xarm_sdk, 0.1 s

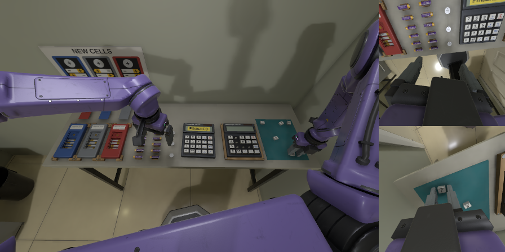R 300 -535 25, -1 0 -100, 41 91 0, 27. L 408 44 182, 0 0 -100, -50 -87 0, 94. Base. Camera 120 -15 649, 55 -12 -83, -21 -98 0
right.set_servo_cartesian([299.7, -534.9, 25.3, -179.8, -0.2, 156.1])
right.set_gripper_position(242)
left.set_servo_cartesian([408.1, 43.6, 181.8, 179.8, 0.1, -30.1])
left.set_gripper_position(850)
base.move(0.0, 0.0, 0.0)

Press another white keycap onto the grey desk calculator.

right.set_servo_cartesian([299.8, -534.9, 20.1, -179.6, -0.1, 156.1])
left.set_servo_cartesian([408.1, 43.9, 181.7, 179.8, 0.1, -30.1])
